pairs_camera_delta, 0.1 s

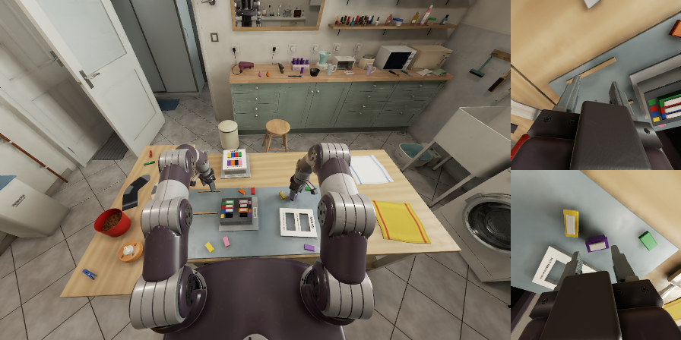R 218 126 916, 0 64 76, 72 -53 45, 56. L -258 90 946, -1 65 76, 80 46 -38, 56. Base. Camera 858, 0 -65 -76

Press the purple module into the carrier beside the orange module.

R: position x=+2 y=+7 z=+12 rotation rx=-0.1 ry=-1.5 rz=-1.7 | L: position x=+0 y=+0 z=+0 rotation rx=+0.0 ry=+0.1 rz=+0.0 | base forward=+0 left=+0 turn_left=+0.0
